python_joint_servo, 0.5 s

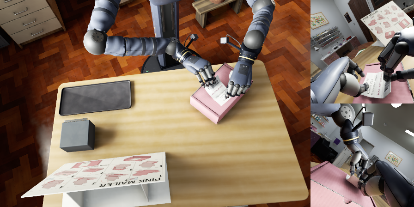R joints 80 33 -114 116 -25 -62 111, 559 4 108, 64 32 -70, 62 31 72, 0, tips 14 42 124, 19 51 125, 1 51 124, -12 45 120, -28 49 109. L joints 44 26 -42 95 48 -54 13, 628 42 100, 18 -33 -93, -80 50 -34, 8, tips 15 -30 125, 15 -63 125, 6 -43 74, -10 -40 66, -22 -39 59. Torso joints 707. Camera 1003 -280 943, -45 4 -89, 28 95 -10
right.servo_j([1.403, 0.573, -1.986, 2.025, -0.433, -1.084, 1.935])
right.gripper.move(0.000)
right.move_thumb(0.014, 0.042, 0.124)
right.move_index(0.019, 0.051, 0.125)
right.move_middle(0.001, 0.051, 0.124)
right.move_ring(-0.012, 0.045, 0.120)
right.move_little(-0.028, 0.049, 0.109)
left.servo_j([0.774, 0.457, -0.728, 1.659, 0.835, -0.944, 0.222])
left.gripper.move(0.008)
left.move_thumb(0.015, -0.030, 0.125)
left.move_index(0.015, -0.063, 0.125)
left.move_middle(0.006, -0.043, 0.074)
left.move_ring(-0.010, -0.040, 0.066)
left.move_little(-0.022, -0.039, 0.059)
torso.move(0.707)

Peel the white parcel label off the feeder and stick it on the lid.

right.servo_j([1.401, 0.574, -1.986, 2.017, -0.435, -1.075, 1.940])
right.move_thumb(0.017, 0.063, 0.115)
right.move_index(0.020, 0.032, 0.116)
right.move_middle(0.004, 0.041, 0.118)
left.servo_j([0.746, 0.442, -0.742, 1.612, 0.819, -0.886, 0.194])
left.move_middle(0.006, -0.043, 0.073)
left.move_ring(-0.010, -0.040, 0.065)
left.move_little(-0.021, -0.039, 0.059)
